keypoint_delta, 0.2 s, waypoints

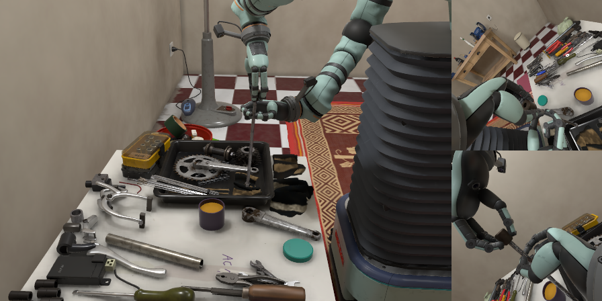R 57 364 855, -45 0 -90, -90 0 45, 0, tips 15 29 91, 17 44 92, 5 38 53. L 65 311 861, 0 100 0, -20 0 98, 13, tips 13 -26 104, 19 -52 105, 3 -51 105. Camera 969, 0 46 89, 100 0 0

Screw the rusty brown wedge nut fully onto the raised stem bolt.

R500500500504500498496500502t501509495i500492495m500500500 L499499502510501486491501510t502485495i498510496m500505498
